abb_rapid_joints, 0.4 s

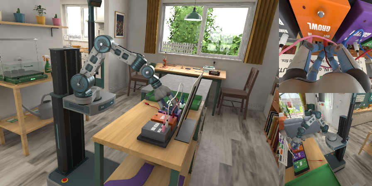R joints 63 -83 22 103 4 17 -41, 658 16 119, 60 15 -79, 38 82 44, 16, tips 0 -21 159, 11 0 158, 0 14 159, -12 0 159. Torso joints 569. Base. Camera 898 -949 517, -41 86 -31, 89 45 6
MoveAbsJ [63.2,-83.0,22.3,102.5,3.8,17.4,-41.1], vmax, fine, tool0;
g_MoveTo 15.6;
Set_thumb [0.0,-20.8,159.2];
Set_index [11.3,0.0,158.3];
Set_middle [0.0,13.8,159.5];
Set_ring [-12.4,0.0,158.7];
Set_torso [569.1];
Set_base [0.0,0.0,0.0];

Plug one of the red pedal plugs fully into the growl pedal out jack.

MoveAbsJ [63.2,-83.0,22.0,102.5,4.0,17.6,-41.0], vmax, fine, tool0;
g_MoveTo 0.0;
Set_thumb [0.0,-10.5,158.0];
Set_index [2.4,0.0,153.7];
Set_middle [0.0,9.2,157.8];
Set_ring [-9.2,0.0,157.7];
Set_base [-0.1,0.0,0.0];
